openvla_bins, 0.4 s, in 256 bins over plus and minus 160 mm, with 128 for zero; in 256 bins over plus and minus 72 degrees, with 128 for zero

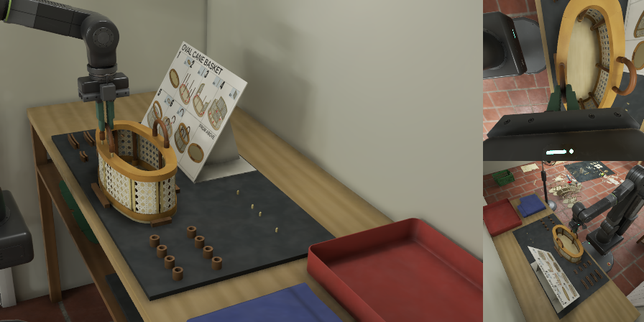R -328 -88 1560, -3 90 44, 89 -18 43, 10. Base. Camera 824, 4 -90 -44

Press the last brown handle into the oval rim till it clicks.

127 135 131 128 128 128 0 128 128 128
